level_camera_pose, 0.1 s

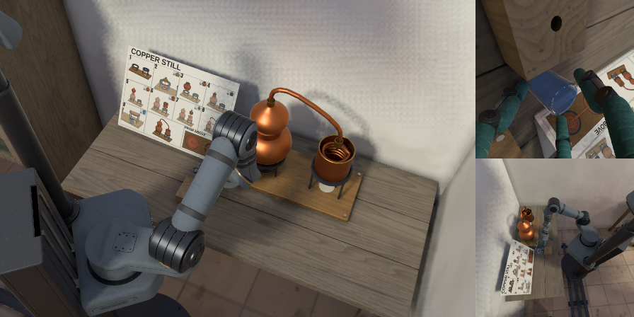R -90 1355 952, -41 74 53, -91 -34 -23, 70. Base. Camera 2121, 1 80 59, 100 -1 0
R477839488459574553409466477070 B500500500

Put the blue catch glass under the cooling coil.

R478839488459574554409466477050
